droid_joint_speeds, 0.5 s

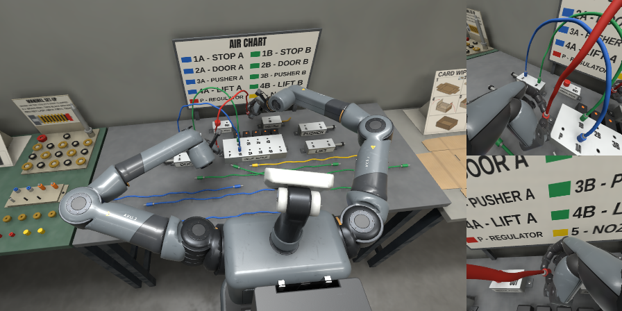R joints 100 52 -97 73 -70 34 -113, 701 12 102, 2 68 -74, 97 -20 -16, 0, tips 8 38 105, 24 53 109, 6 46 63, -14 43 56. L joints 81 98 -67 134 -112 62 -50, 505 156 104, 39 -56 -73, -69 -70 17, 0, tips 16 -34 108, 25 -57 110, 6 -45 63, -14 -43 56. Torso joints 517. Base. Camera -157 119 854, 64 -3 -77, -8 -100 -3

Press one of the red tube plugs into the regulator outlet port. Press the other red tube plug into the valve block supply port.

[0.03, -0.43, -0.09, -0.37, 0.05, -0.04, 0.07, 1.00, 0.002, 0.003, 0.000, 0.000, -0.004, 0.000, 0.000, 0.000, 0.000, 0.000, 0.000, 0.000, -0.01, -0.36, -0.04, -0.14, -0.21, 0.15, 0.16, 1.00, 0.000, 0.000, 0.000, 0.000, 0.000, 0.000, 0.000, 0.000, 0.000, 0.000, 0.000, 0.000, -0.002, 0.000, 0.000, 0.000]
